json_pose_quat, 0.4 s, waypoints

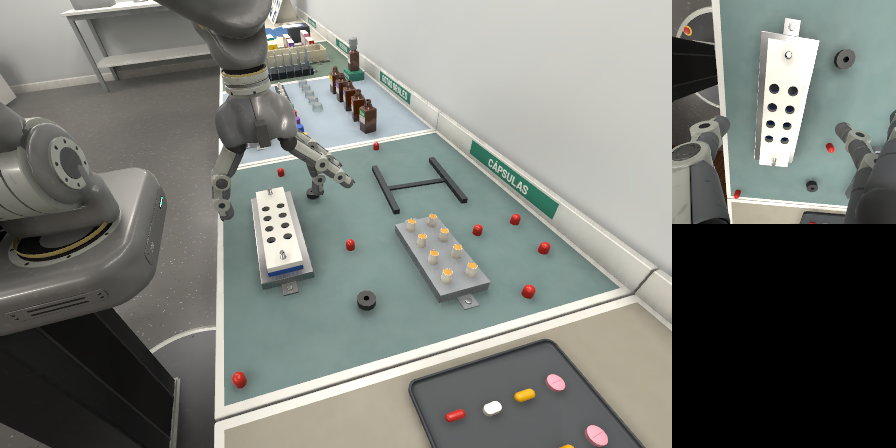R 368 0 88, 0 0 -100, 100 6 0, 137, tips 0 -82 176, 30 124 157, 0 78 178, -30 124 157. Base. Camera 361 -472 407, 18 74 -65, 96 -28 -6
{"arm": {"position": [0.368, 0.000, 0.088], "rotation": [0.001, 0.685, 0.728, -0.001], "gripper": 0.137, "thumb": [0.000, -0.082, 0.176], "index": [0.030, 0.124, 0.157], "middle": [0.000, 0.078, 0.178], "ring": [-0.030, 0.124, 0.157]}, "base": [0.000, 0.000, 0.000]}

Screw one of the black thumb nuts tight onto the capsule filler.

{"arm": {"position": [0.388, 0.022, 0.089], "rotation": [0.001, 0.568, 0.823, -0.001], "gripper": 0.109, "thumb": [0.000, -0.070, 0.176], "middle": [0.000, 0.059, 0.178]}}
